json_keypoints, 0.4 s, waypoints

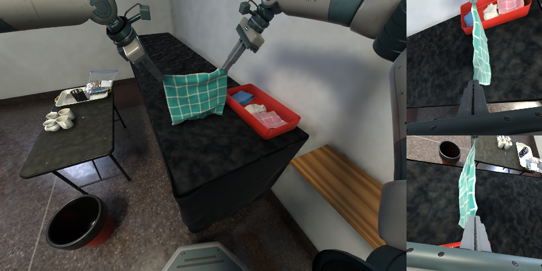R 776 -171 273, 19 47 -86, 96 10 27, 2. L 707 105 273, 39 -33 -86, -90 -35 -27, 2. Base. Head -6 46. Camera 137 -8 523, 69 -7 -72, -10 -100 0
{"right": {"points": [753.1, -227.6, 376.5, 765.7, -172.2, 270.2, 786.7, -170.0, 276.1]}, "left": {"points": [660.7, 144.3, 376.1, 697.7, 100.9, 270.0, 717.1, 108.6, 275.8]}, "base": [0.0, 0.0, 0.000], "head": [-0.099, 0.799]}

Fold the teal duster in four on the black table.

{"right": {"points": [707.5, -239.1, 338.5, 720.6, -183.6, 232.4, 739.8, -181.5, 237.8]}, "left": {"points": [615.5, 133.6, 338.7, 653.0, 90.4, 232.8, 670.9, 97.5, 238.2]}, "base": [-0.1, 0.0, 0.000]}
